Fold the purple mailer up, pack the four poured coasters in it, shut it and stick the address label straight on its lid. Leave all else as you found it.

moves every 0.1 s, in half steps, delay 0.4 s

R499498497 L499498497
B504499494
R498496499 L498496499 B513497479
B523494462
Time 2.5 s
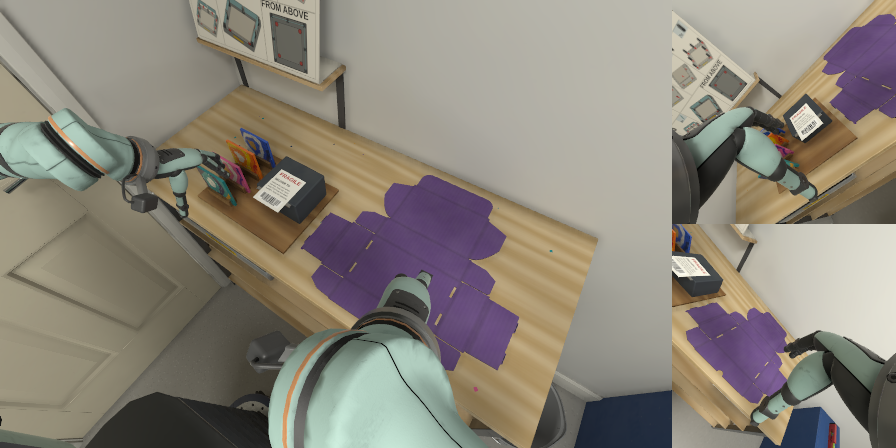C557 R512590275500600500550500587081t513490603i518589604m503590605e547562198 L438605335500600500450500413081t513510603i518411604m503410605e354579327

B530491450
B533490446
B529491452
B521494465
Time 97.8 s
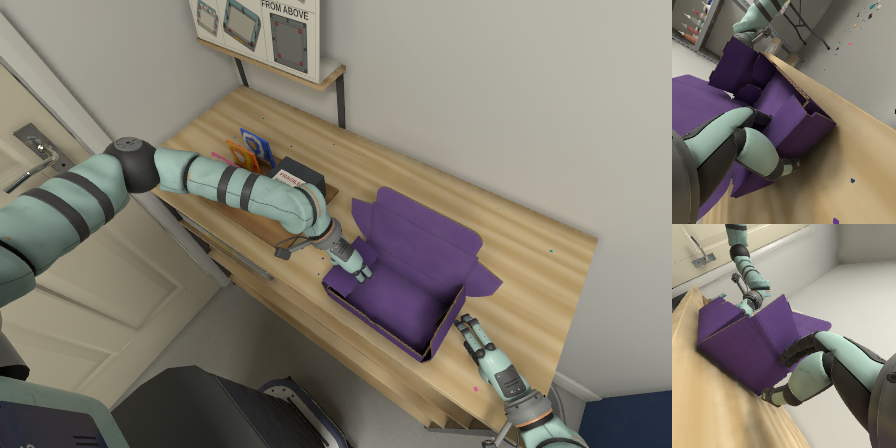C557 R550647287473560575465421550044t513511605i517567605m503569606e518641196 L499656320505599511416498554024t511477603i518439603m503441603e410594342

R482506508484480484500i501500500
R488510509479492476500i501499500
R491508508476496473500i501498500
R492506509476496473500i500498500
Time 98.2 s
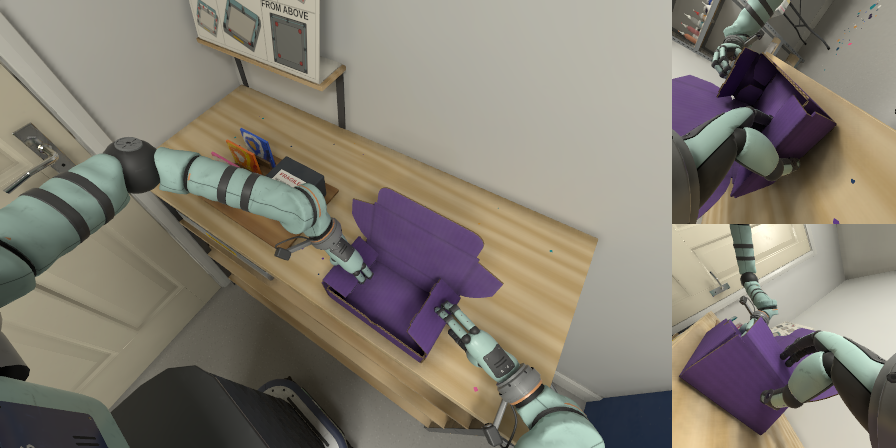C557 R542644291459561568454422543049t513509604i517573605m503570605e522637201 L500656320505599512416498554024t511477603i518439603m503441603e410595342

R494506510479496472500i500498500
R495508509481496473500i500498500
R497504505487498483500i500498500
Ri500498500
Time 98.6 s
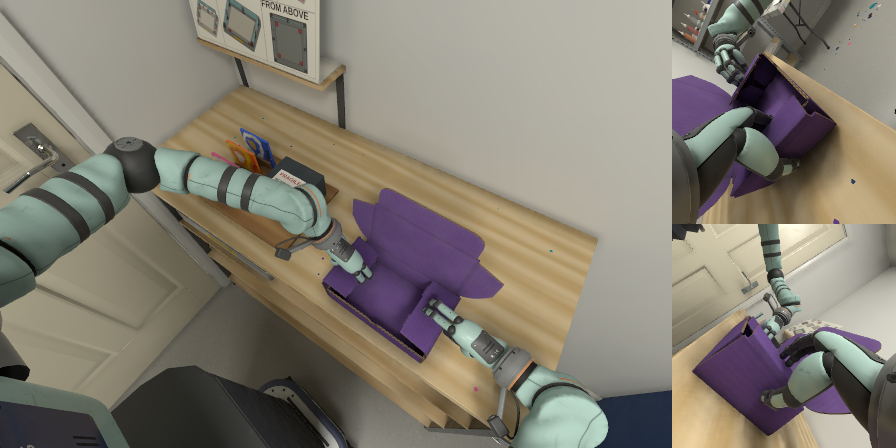C557 R539647292467578554438439550049t513509604i518572605m503570605e527634202 L500656320504599512416497554025t511477603i518439603m503441603e410594342

Ri500498501
Ri500498501
hold
Ri499498500
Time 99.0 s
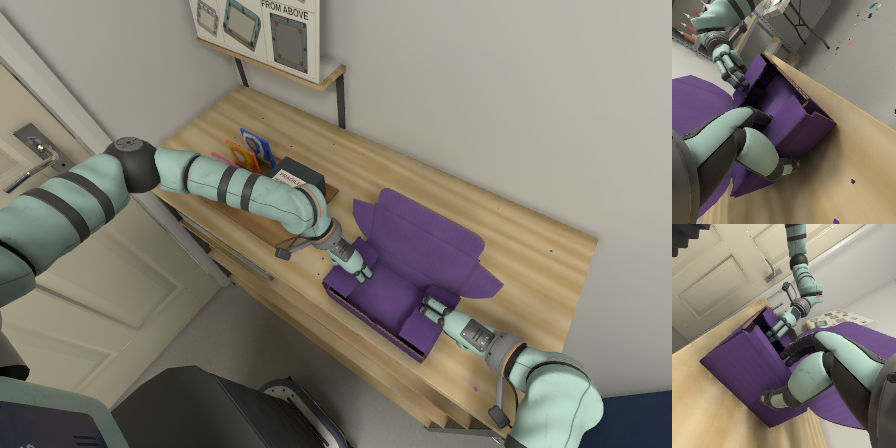C557 R539648293478588543429455555049t513509604i518571605m503570605e530631203 L500656320504599512416497554024t511477603i518439603m503441603e410594342

hold
hold
hold
R498502503491498488500t500505500i500500499m500495500
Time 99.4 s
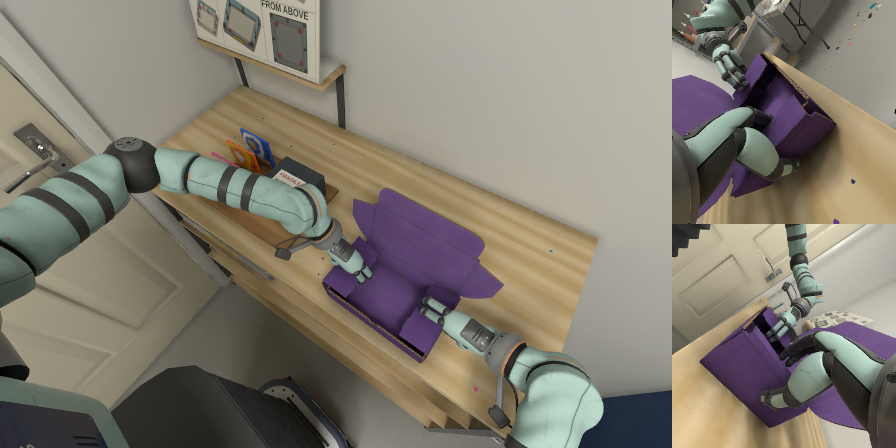C557 R539648293478587543429455555048t513509604i518570606m503570605e530631203 L500656320504599512416497554024t511477603i518439603m503441603e410594342

R496506507482496476500i500501500e511488513
R494506506477498471500t500505500m500495500e511486513
R495506504477500471500t500501500m500501500e515484511
R499506502477500471500t500506500i500494500m500499500
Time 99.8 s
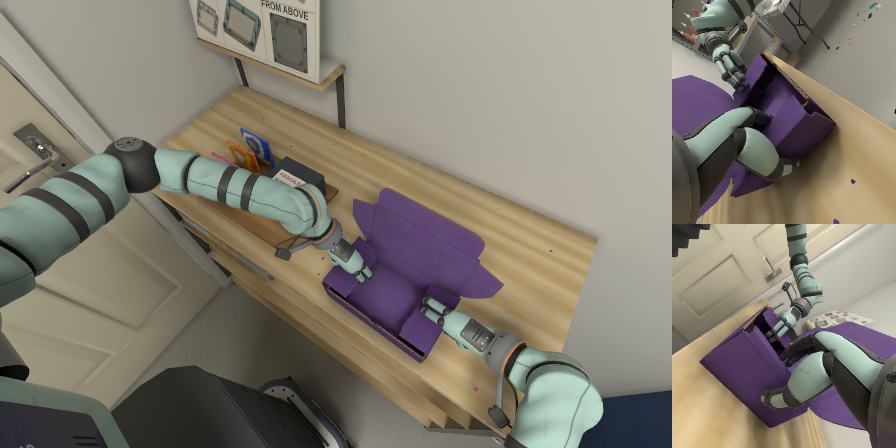C557 R539648293479588542428457555048t513509604i517569606m503570605e530631203 L500656320504599512416497554024t511477603i518439603m503441603e410594342

R499504502477500471500
R499506502479500472500
R500506500482500476500t500506499i500495500m500496500
R500506500482500478500t500506499i500495500
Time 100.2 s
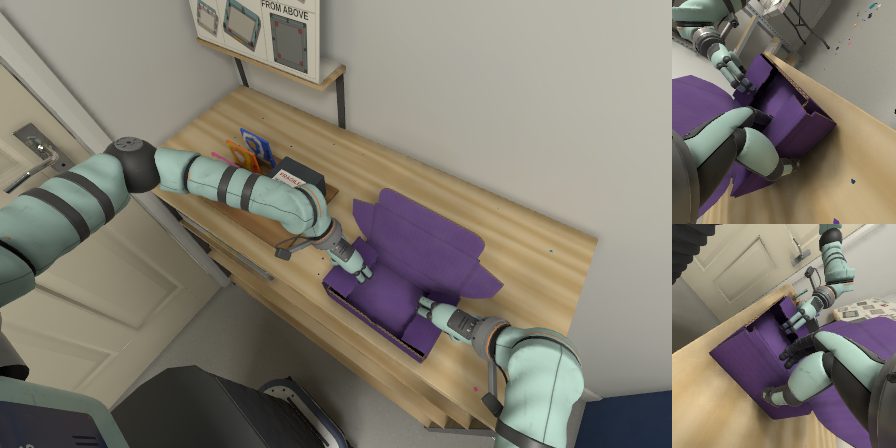C557 R539650293499596527421483559043t513513604i517570606m503567605e533628205 L500656320504599512416497554024t511477603i518439603m503441603e410594342

R500508500484500479500t500506499m500496500
R501510498488500484500t501506499i500495499m500496500
R504510498491500488500t501507499i500495499m500496500
R503510499493500492500t500506499i500494499m500496499e493504508
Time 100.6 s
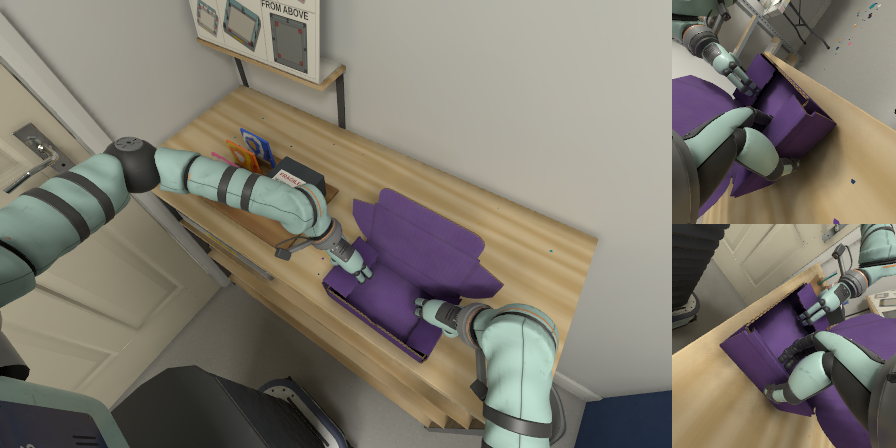C557 R540652293519597512420508560034t513518604i517565605m503564605e536624208 L500656320504599512416497554024t511477603i518439603m503441603e410594342

R504512498495500493500t500504499i500496499
R504512498
R504510498i500498500
R504506498502498504500t500502500
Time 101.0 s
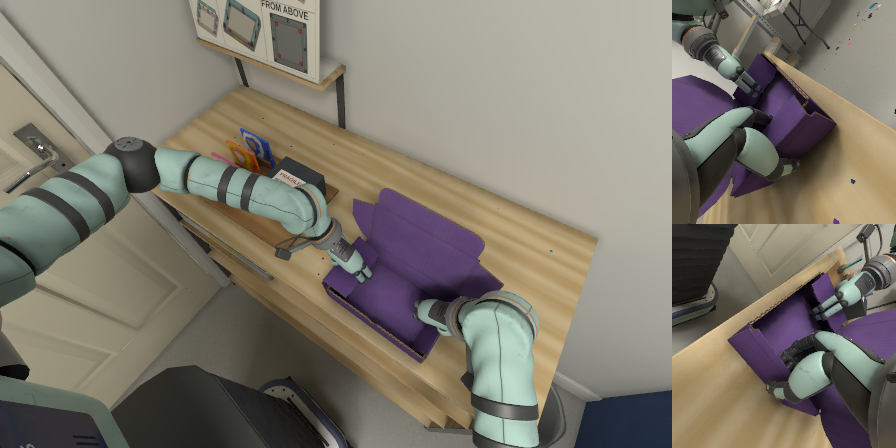C557 R540654292530595503422523558025t513523604i517561605m503560605e537622210 L500656320504599512416497554024t511477603i518439603m503441603e410594342

R505500496507498508500
R505494496510500515500i500497500
R506490497514500520500t500502500
R506492497516500521500t500503499i500495499m501497500
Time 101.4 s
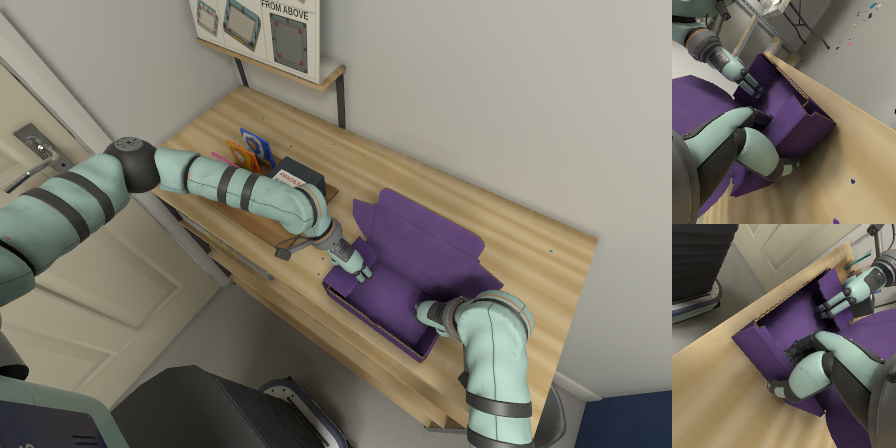C557 R541655292532595502422525558022t513525603i517559604m503558604e536623210 L500656320504599512416497554024t511477603i518439603m503441603e410594342

R505496496512500519500
R504496498507500511500t500503499i500494499m500496500
Rt500504499i500494499m500495499
Rt500505499i500493499
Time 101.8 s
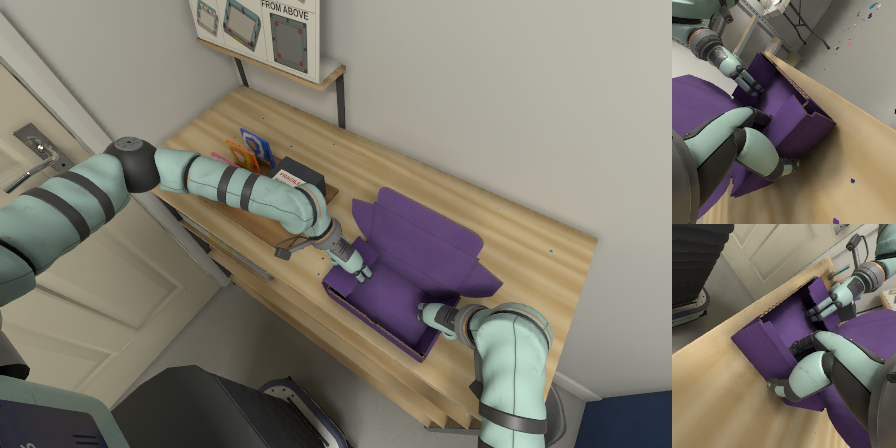C557 R541654292521597511420510559021t513526603i517560605m503559605e536624208 L499656320505599512416498554024t511477603i518439603m503441603e410594342

Rt501506499i500492499m500494499
Rt501507498i500492498m500494498
Rt501508498i500491498m500493498
Rt501510497i500490497m500493497
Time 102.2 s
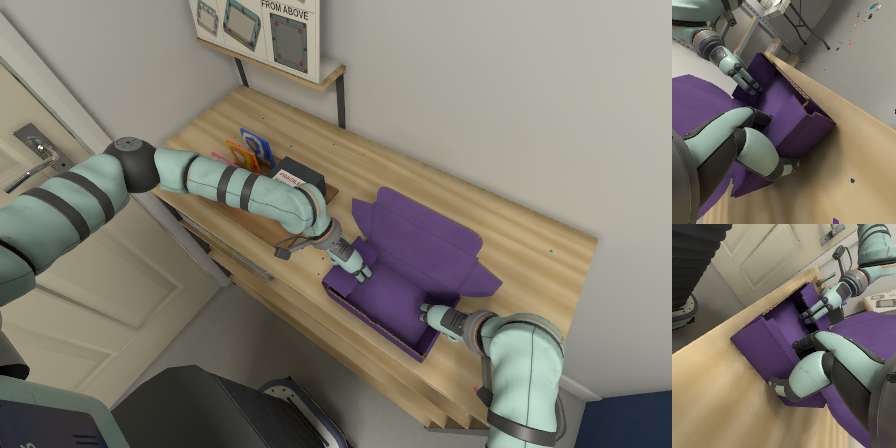C557 R541654292514598515420502559019t513528603i517559605m503558605e535626206 L499656320505599511416498554024t511477603i518439603m503441603e410594342

Rt501511497m500493498
Rt501511496i500489497m500493497
Rt501512496m500492498
Rt501513495i499488497
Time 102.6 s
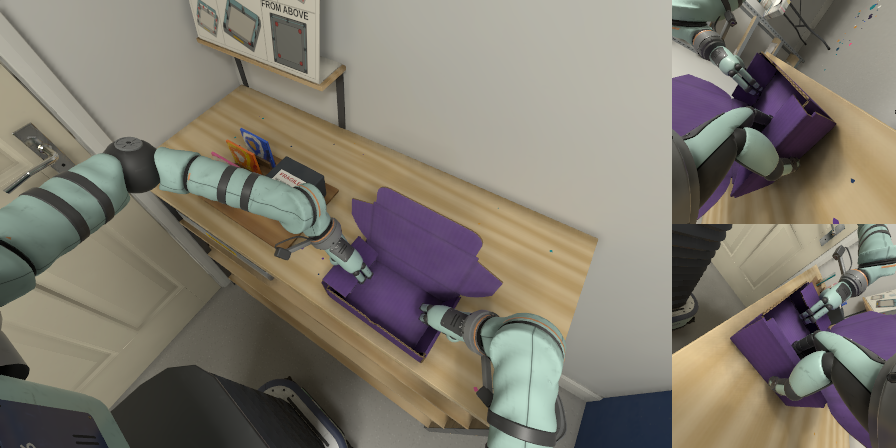C557 R541654292514598515420502559016t513529603i518558605m503557605e535626206 L499656320505599511416498554024t511477603i518439603m503441603e410595342

Rt502514495i499488497
Rt502516494i499487496m501491497
hold
Rt502518493i499486495m501490496
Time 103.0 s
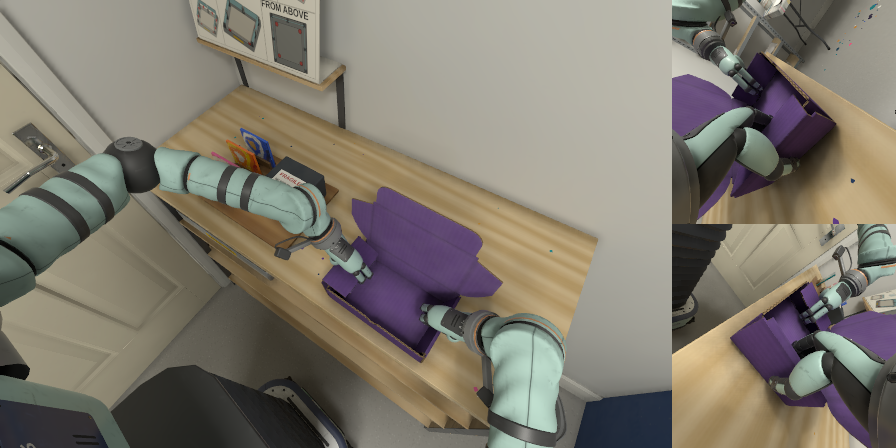C557 R541654292514598515420502559015t513529603i518557605m503556605e535626206 L499656320505599511416498554024t511477603i518439603m503441603e410595342

Rt502519492i499485495
hold
R496502502495500493500m500490496
R492508507487500483500
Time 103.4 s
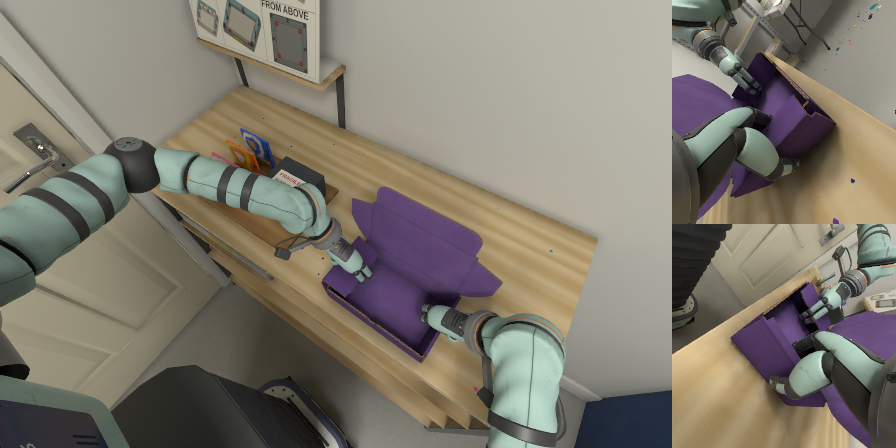C557 R541654291514598515420502559014t513530603i518556605m504555605e535626206 L499656320505599511416498554024t511477603i518439603m503441603e410595342

R492510507484500479500t503521491
R493508505488500481500t503525488i500485495m500491496
R495508504490500485500t503527487
R495508504491500488500t504528486
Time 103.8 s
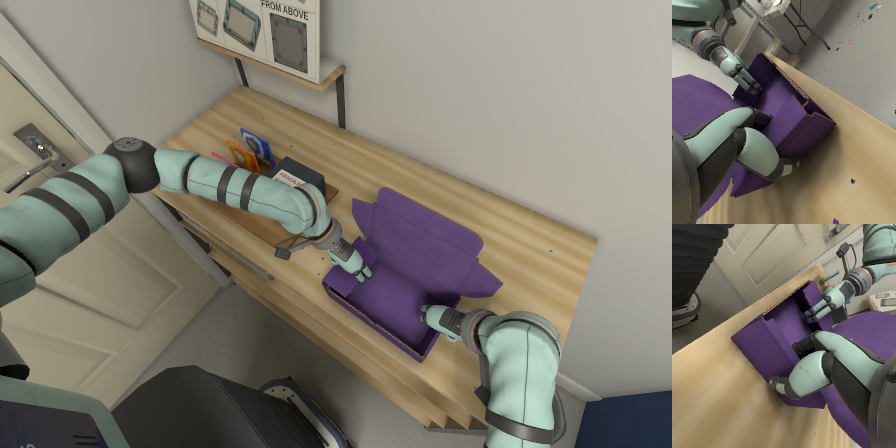C557 R541655292518598512420507559013t513529603i517554605m504554605e536625206 L500656320505599511416498554024t511477603i518439603m503441603e410595342

R496508502493500492500t504528485i500488495
R496508502496500495500t504529485i500487495
R499508502497500498500m501494498
R499508502497500498500
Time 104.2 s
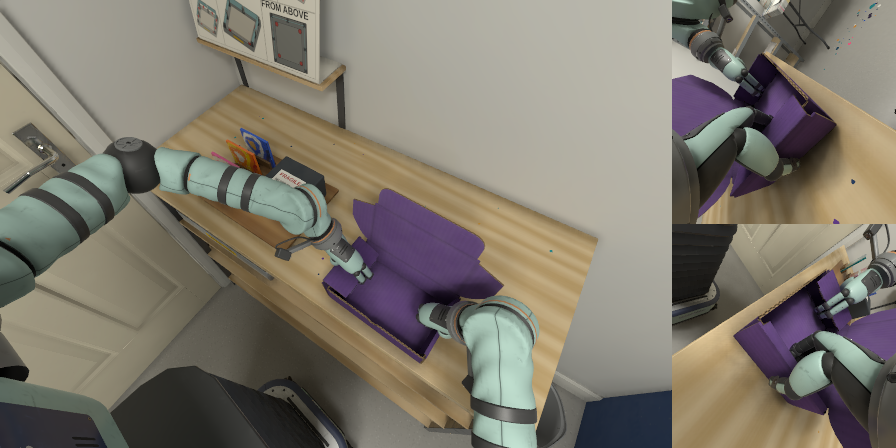C557 R541656292531595503422523558008t513529603i517550604m503550603e536623209 L500656320504599512416497554024t511477603i518439603m503441603e410594342

hold
hold
L495508504498508499500t503482495i500509499
L493500508498514499500t500498500i500501500
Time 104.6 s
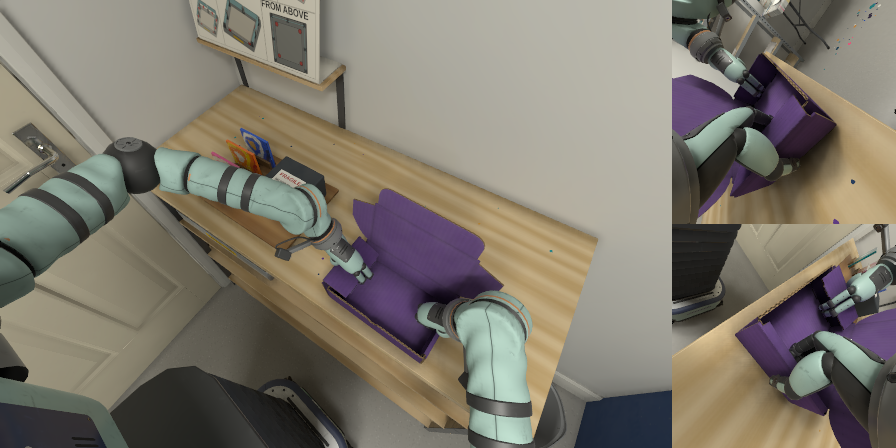C557 R541656291534594501423528558007t513530603i517549604m504550603e537623210 L500656320504599512416497554024t511477603i518439603m503441603e410594342

R496508502 L490494510499512497500t500501500i500499500m500499500
L484486512t499501499m500498500
L480472511t499501499i500500501m500497500
L481460510t499502499i500501500m500496500
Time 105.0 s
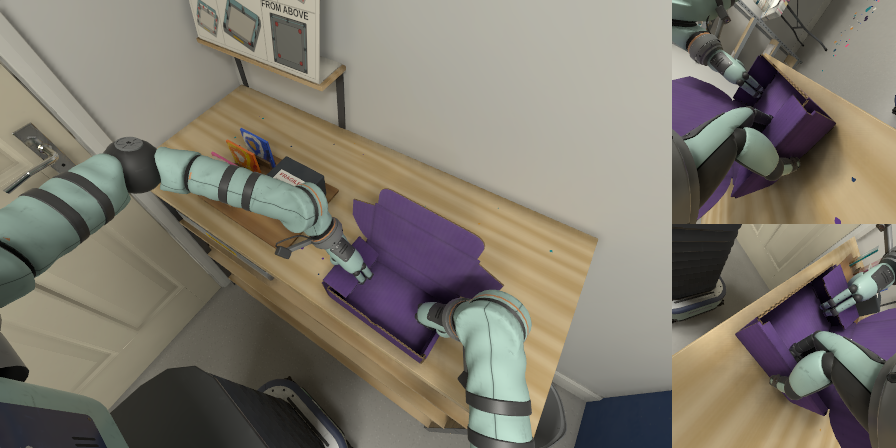C557 R541656291535594500423528558006t513531602i517549603m504550603e537622211 L500656320504599512417497556025t511477603i518438603m503441603e410594342

L487450506t500510500i500495501m500492501
L496442500498500496500t501510501i500493501
L503436490494500494500t502510501i501492501m500496501
L510436483495502493500t502505501i500496501m500498501
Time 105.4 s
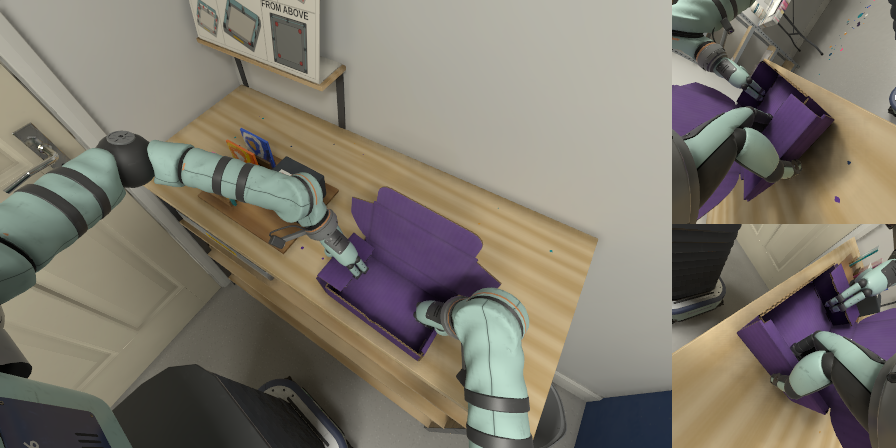C557 R541657292534594500423528557005t513532602i517549604m504550603e537623211 L497652323506599511419498559033t511482603i517433604m503439603e407592343

L519438467493502492500t501500501i500501501e510472503
L524440458492500491500t500497500i500504500
L516462472t500497500i500505500
Li500504500
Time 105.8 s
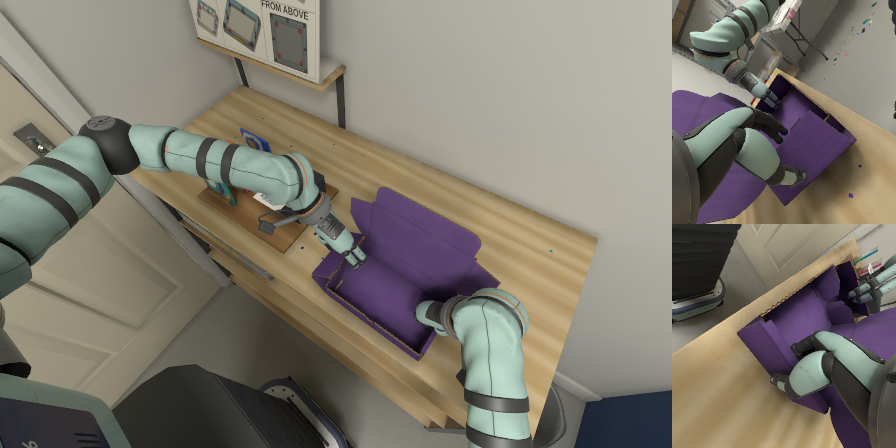C557 R541657292534594500423528557005t513533602i517549604m504550604e537623211 L496639322509599509419502559051t512492604i518426605m503432604e404586345

Rm500493497
hold
hold
hold
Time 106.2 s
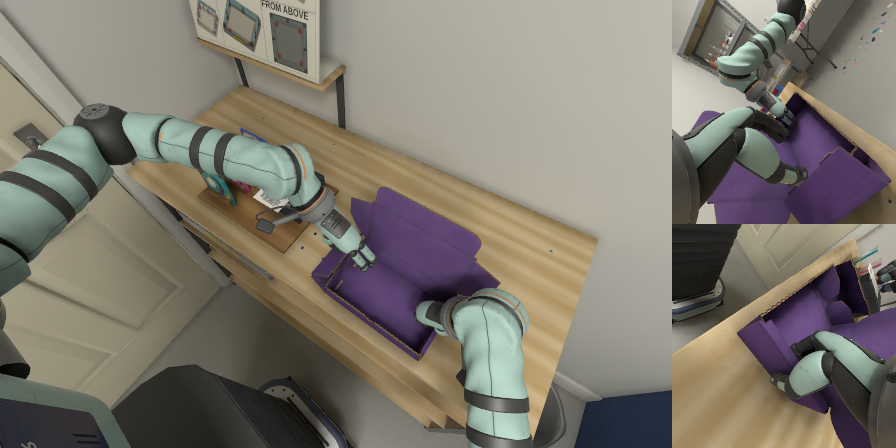C557 R541657292534594500423528557005t513533602i517550604m504550604e537622211 L500630316514599505420508559048t513491604i518430605m503431605e406581345

R502506497501500505500t503520490i500491496m500495498 L525504464501498487500t500495500i500505500m500505500
R502506497503500511500t503517492i500493497m500496498 L551510430504498472500
R501506498502500513500t503515494i500495498m500497499 L561510417504498468500i500505500
R501504498502502513500t502513495i500496499m500498499 L562510416503498470500t500496500i500505500m500505500
R500504500504502514500t502512495 L564512419502498476500t500496500i500505500
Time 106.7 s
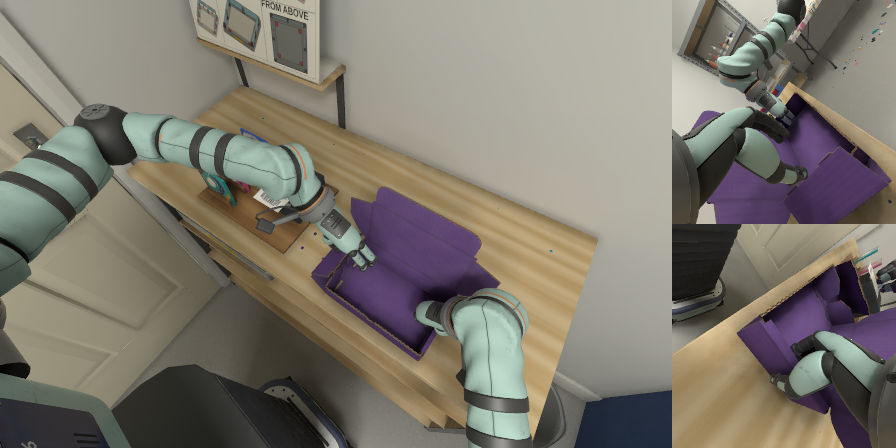C557 R541657292534594501423527558005t513533602i517550604m504550603e537622211 L501630315516599505420510559047t513491604i518431605m503431605e406581345

R500504500502500513500i500497499 L566514425503498483500t500496500i500506500m500504500
R498504499501500507500t502511496m500498500 L570516429t500496500i500506500m500504500
R497504501501500503500 L567516435500500496500t500496500i500506500m500504500
Rt501510497i499497500m500498500 L540510458t500496500i500506500m500504500
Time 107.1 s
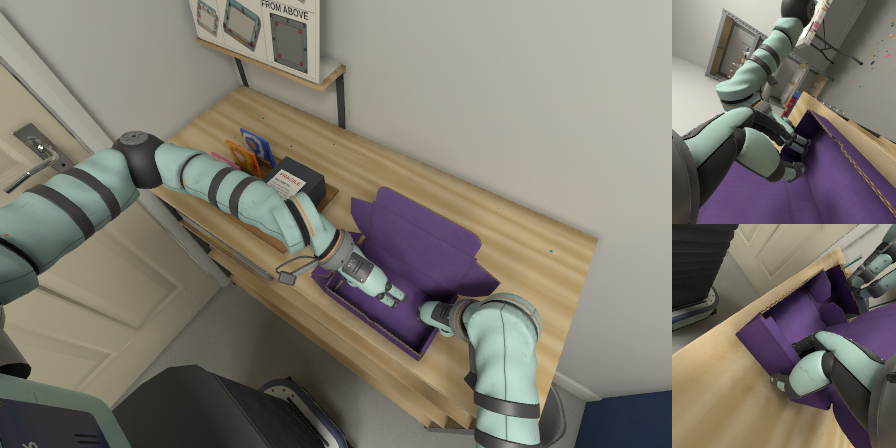C557 R541657292525597503421518559005t514533602i518550604m504550603e537623210 L515633298536593508423525558035t513485604i518438606m503438605e415591341

Rt501512496i499496500m500496499 L511502485t500496500i500506500m500504500
L498498499t500496500i500506500m500504500
Ri500494499 Lt500495500i500506500m500504500
Li500506500m500504500
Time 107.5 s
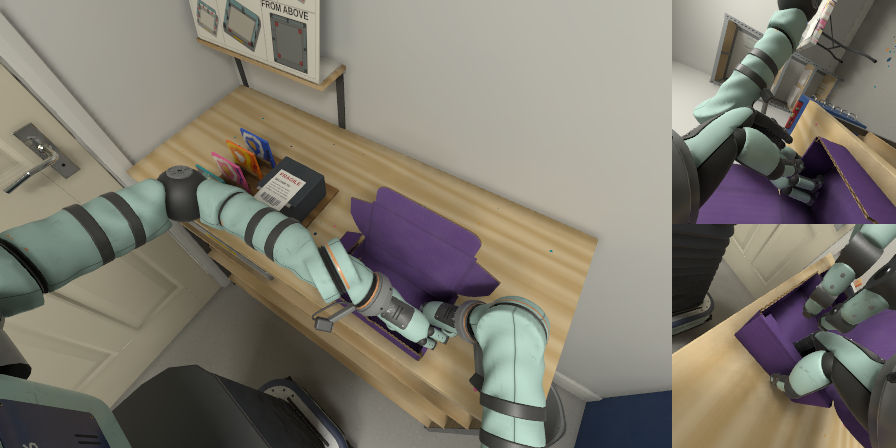C557 R541657292520598504420514559005t514533602i518550604m504551604e537623210 L530636283541591509424529558025t513481604i517445606m503442605e430601331

Ri500495498 Lt500495500i500507500m500504500
Lt500495500i500506499m500504500
L497498501t500495500i500504499m500504500
Lt500495500m500505500
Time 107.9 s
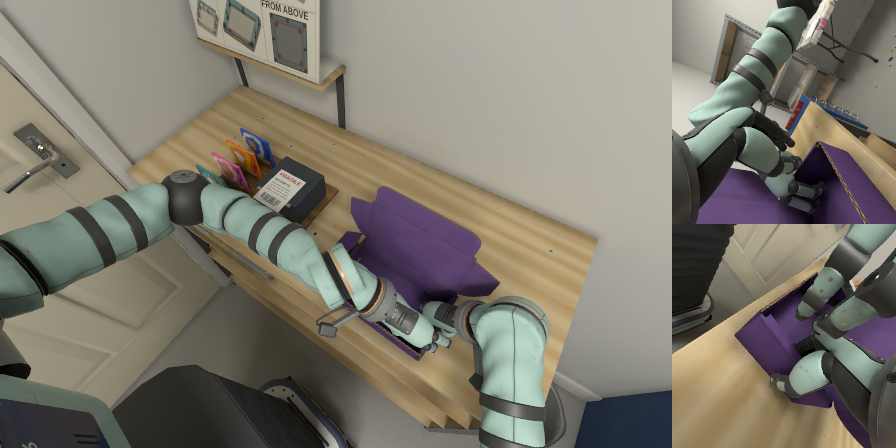C557 R541657292520598504420514559005t514532603i517550605m504550604e537623210 L531637283542591509424529558015t513476605i518452606m503447605e432602330

Lt500495500m500505500
Lt500495500m500505500
R498502499 Lt500495500m500504500
L500502500t500496498i500503499m500501499
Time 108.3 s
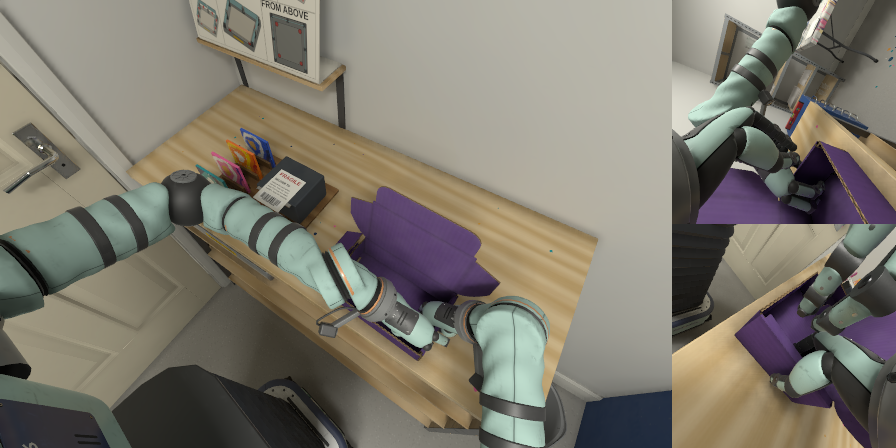C557 R541657292520598504420514559005t514532603i518550604m504550604e536623210 L531637283542591509424529558004t513471605i518458605m503452605e432602330

L502508501t501485494i499510496m500504498
L502512501t502482492i499513495m500505497
L502512501t501491497i499507497m500502499
L502510504t501498500i499503499m500499501
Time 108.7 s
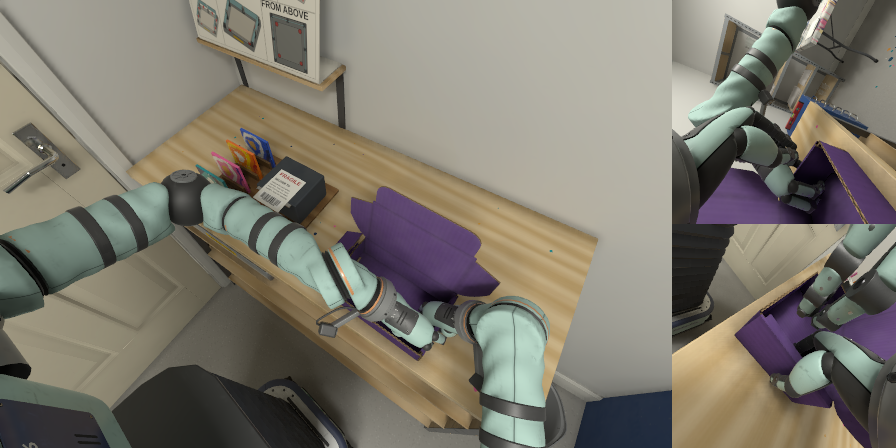C557 R541657292520598504420514559005t514533603i518550604m504550604e537623210 L531637283542590509424529558000t513467605i518457605m503457605e432602330

L501506503i498501500m500500501
L499504502t501497499
L497504501
L498508499i500502499
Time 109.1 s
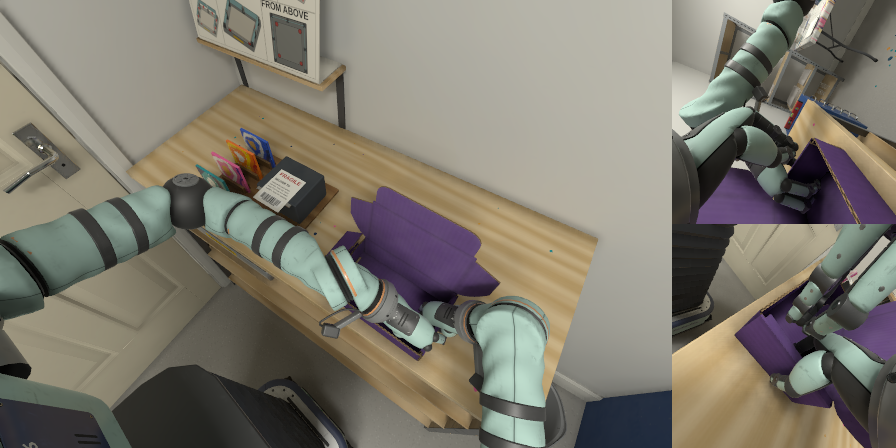C557 R541657292520598504420514559005t514533603i518550604m504550604e537623210 L532640283542591509424529558000t512463604i519460605m503459604e432603329

L500512500t501497499
L499514502
L497518501i500504499
L499522502
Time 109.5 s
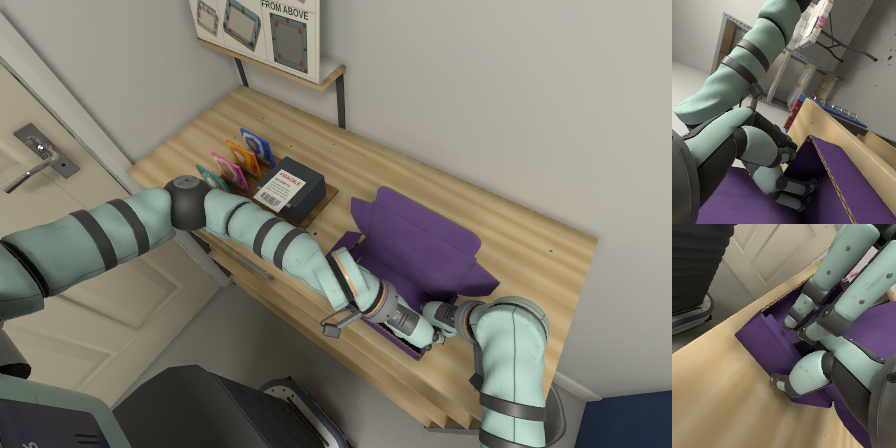C557 R541657292520598504420514559005t514533603i518550604m504550604e537623210 L532642284542591509424529558000t512465604i518458605m503458605e432604328

L499526502
L499528502
L499528502
hold
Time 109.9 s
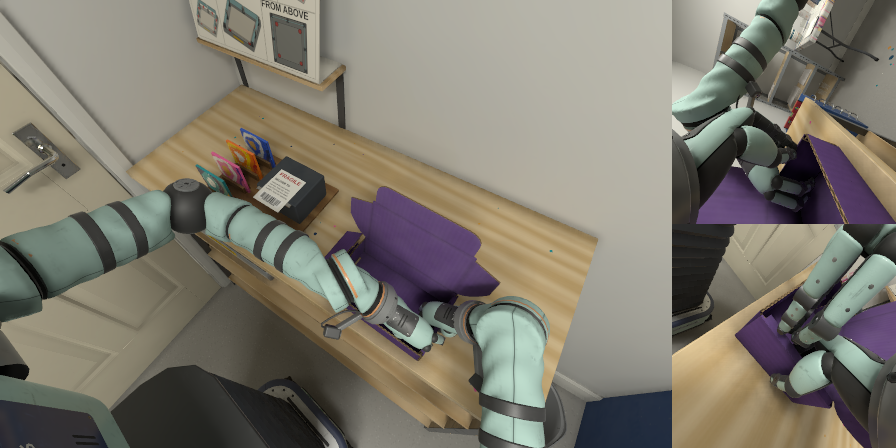C557 R541657292520598504420514559005t513533603i517550604m504550604e536623210 L532643284543590509424530558000t512465604i518457606m503458605e432605328

L499530502
hold
hold
hold
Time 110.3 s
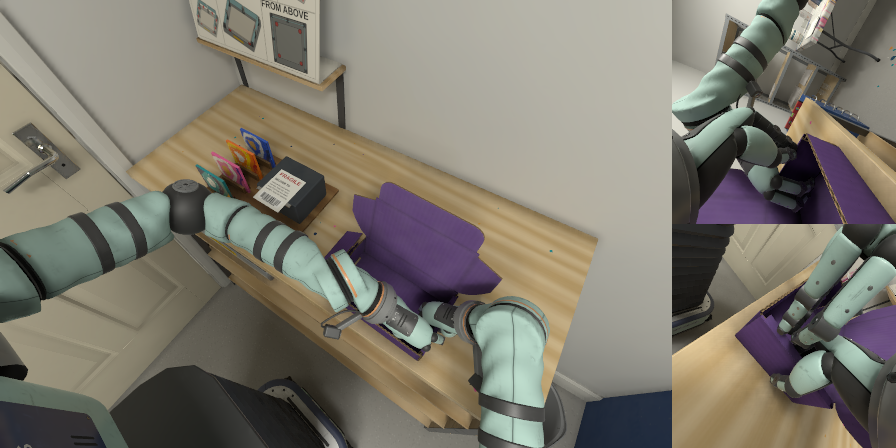C557 R541657292520598504420514559005t513533603i517550604m504550604e536623210 L532643284543590508425531558000t512465604i518458606m503458605e432606328

hold
hold
hold
L499532502
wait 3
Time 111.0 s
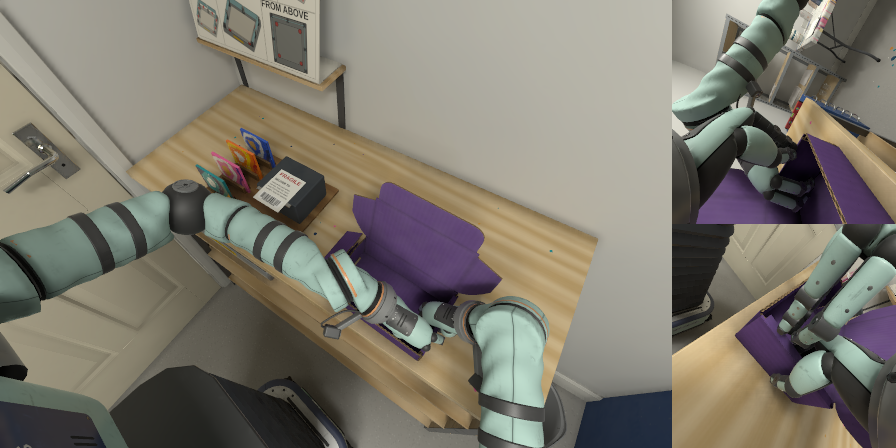C557 R541657292520598504420514559005t513533603i517550604m504550604e536623210 L532643284543590508425531558000t512465604i518458606m503458605e432606328

Ri500496499 L499508502t501499499i500502499m500499500
L495486501501500505500t501507500i501493501m500492500
L483468506496498511500t500515500i500488500m500487500
L465456512491496520500t500517500i500483501m501486500
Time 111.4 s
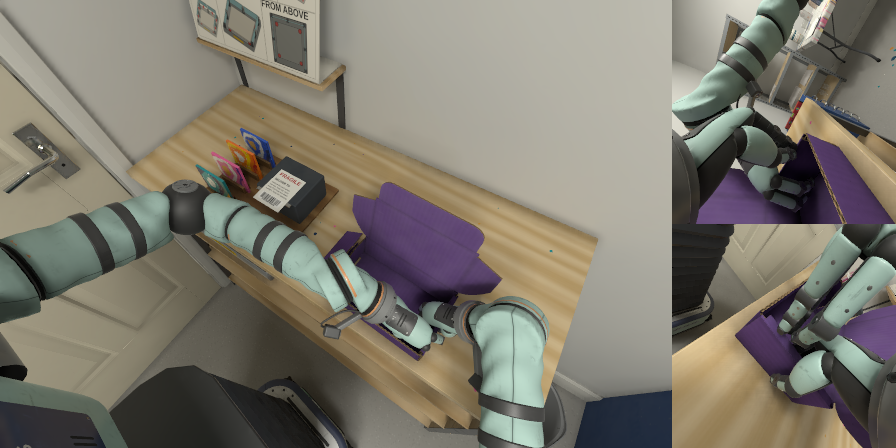C557 R541657292520598504420514559005t513533603i517550604m504550604e536623210 L532643284543590508425531558000t512465604i518458606m503458605e432606328

L456458516487496523500t500512500i499485499m500487500
L458466517486496524500
L473478510491498516500
hold
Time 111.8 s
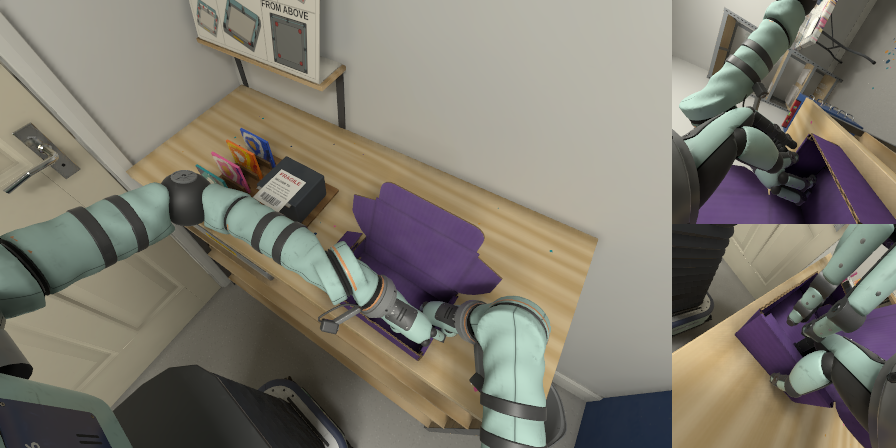C557 R541657292520598504420514559005t514533603i518551605m504550604e537623210 L529639285537593506422527556010t512473604i519452607m503450605e431603330

L498498499
hold
Lt500497501i500504500m500502501
L506504494503500495500t500496501i500506500m500504501
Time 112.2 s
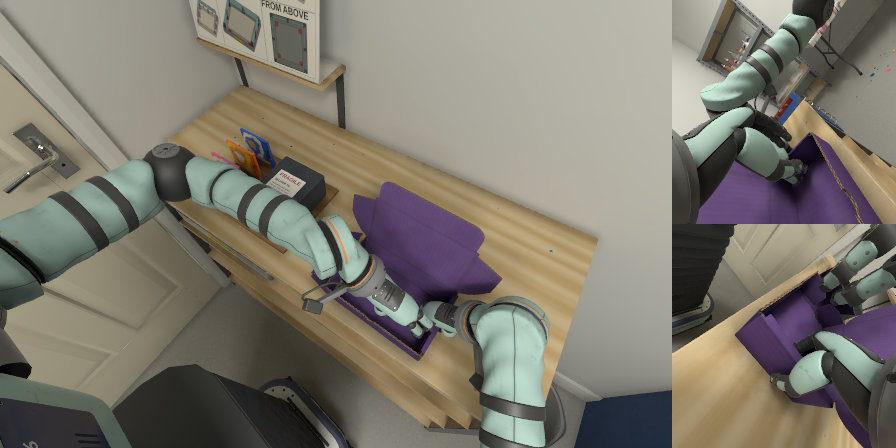C557 R541657292520598504420514559005t514533603i518551605m504550604e537623210 L522633288524597500417521552030t512482604i518440606m503439605e429593335

L512508491506502490500t500496500i500506500m500505500
L515508490507502488500t500494500i500506500m500506500
L516508488507502488500t500495500i500506500m500506500
L516510488507502488500i500506500m500506500
L516508488507502488500t500495500i500506500m500506500
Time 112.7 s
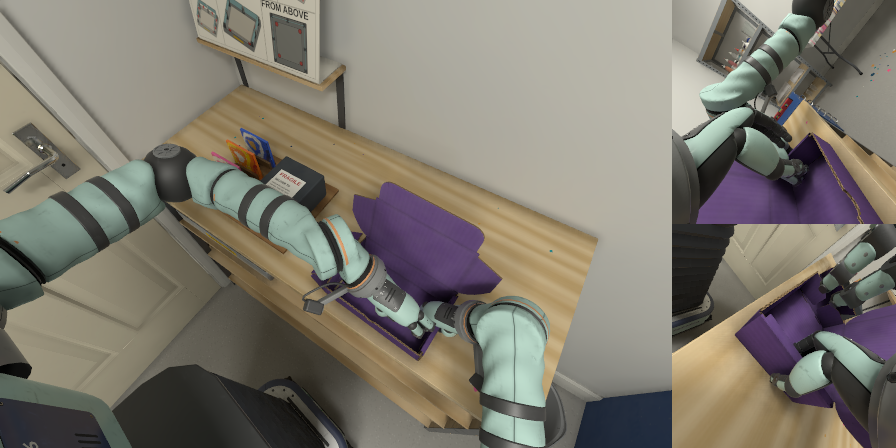C557 R541657292520598504420514559005t514533603i518551605m504550604e537623210 L523634287526597501418521553027t512480605i518442606m503441606e429594335

L516508488507502488500t500495500i500506500m500506500
L513508489507502488500t500495500i500507500m500506500
L507506495505502491500t500495500m500506500
L502506501t500494499i500504499m500505499
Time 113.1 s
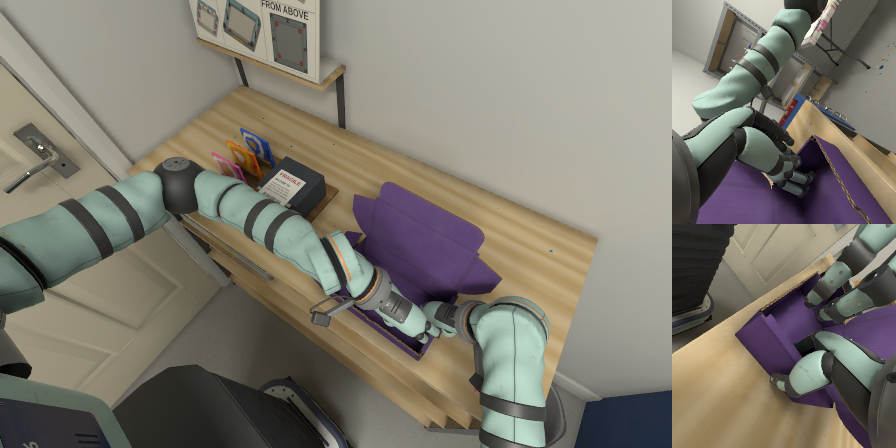C557 R541657292520598504420514559005t514533603i518551605m504550604e537623210 L527637285534594505421526556014t512475605i518449606m503448606e431598332

L499506502t500494499
L500504500t500496499i500503499
L500502500t502487495i499510496m501505498
L497502501t502484493i498513495m501506497
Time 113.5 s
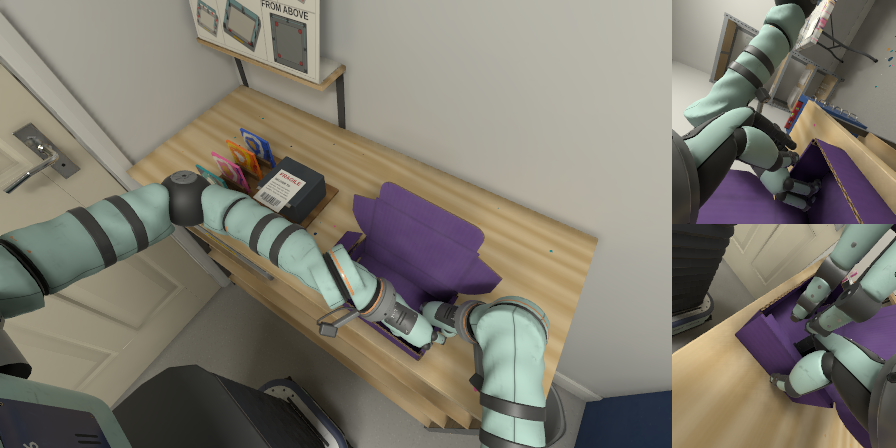C557 R541657292520598504420514559005t514533603i518551605m504550604e537623210 L531639283542590509424529558002t513469605i518456606m503455606e432603330

L497502501t501493497i499506498m500503499
L498502499t501499500i499502499m500499500
L498502499m500500501
Lt501498499i500502499m500501500
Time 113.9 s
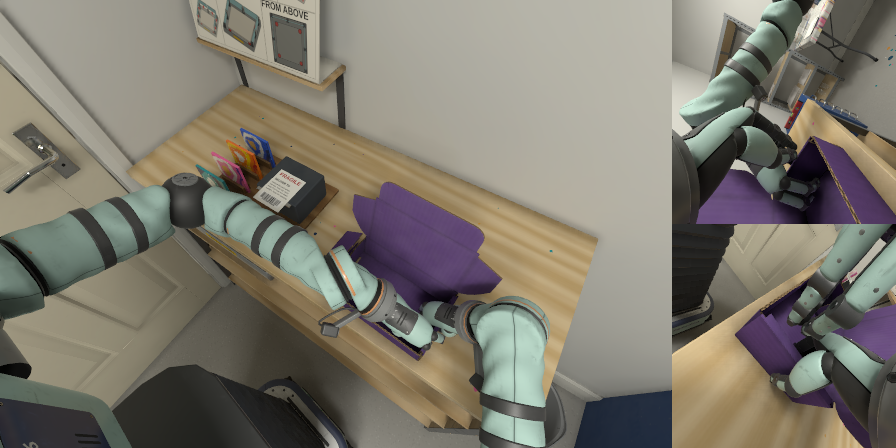C557 R541657292520598504420514559005t514533603i518551605m504550604e537623210 L531640284542590509424529558000t512465604i518458605m503458605e432603329

L498500499i500501500m500501500
L498502499
R498502499499500506500 L497508501
R498502499498500512500 L497514501i500501500
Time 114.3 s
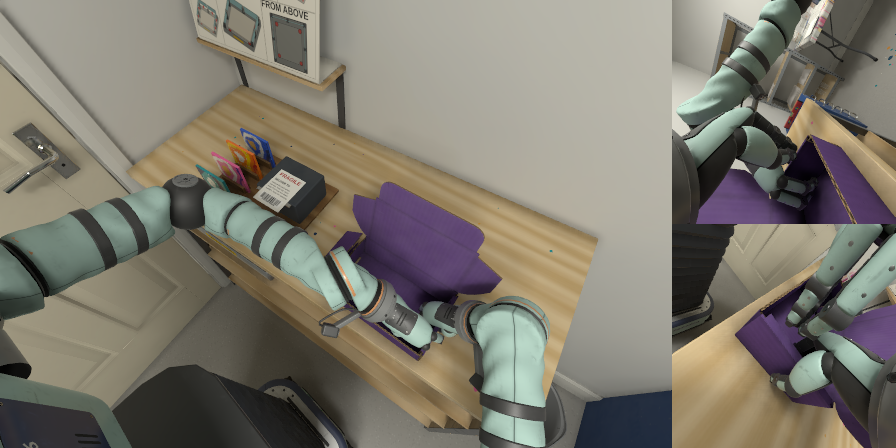C557 R541657292520598504420514559005t514533603i518551605m504550604e537623210 L531641284542590509424529558000t511466604i517460605m503459605e431604329

R498502499498502515500 L499516502
R500502500499502513500 L499518502
R500502500499500511500 L499524502
R499504502500500509500 L501528503t501497499
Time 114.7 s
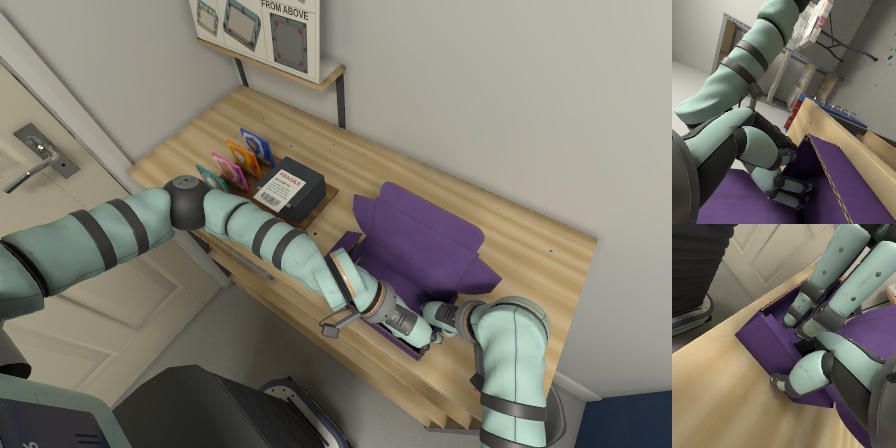C557 R541657292518598504420512559005t514533603i518551605m504550604e537623210 L531642284542590509424529558000t512466604i518459605m503459605e431605329

R499506502 L501528503
R497508501499500502500 L501528503i501500500
R497508501
R499508502
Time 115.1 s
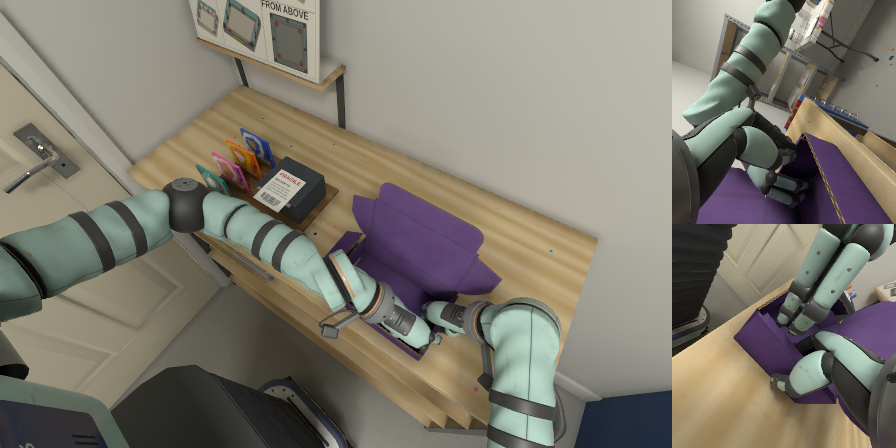C557 R541657292509600502420505559005t513533603i518551605m504551604e537622211 L531643284543590508425531558000t512466604i517459605m503459605e431606328

R500508500 L502530501
R500508500t502513495m500497499
hold
R500508500 L502530501
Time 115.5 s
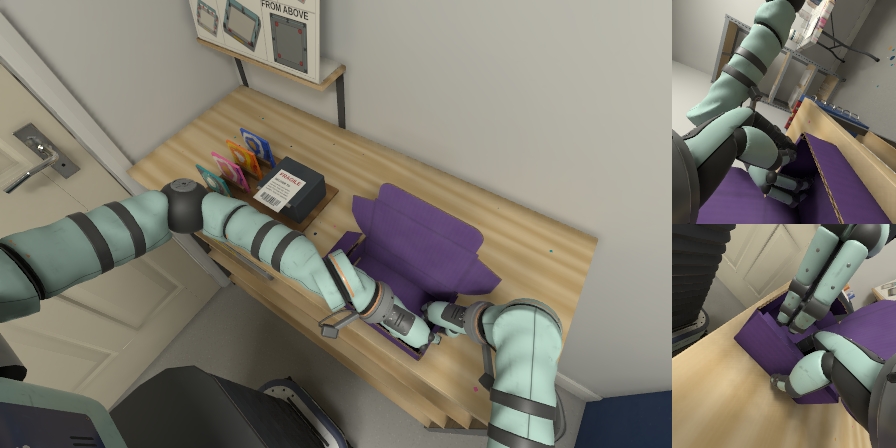C557 R541658292507600502420504559005t513533603i518550604m504550604e537622212 L531643284543590508425531558000t512466604i518459605m503459605e431606328

hold
hold
hold
L502532501t501498499
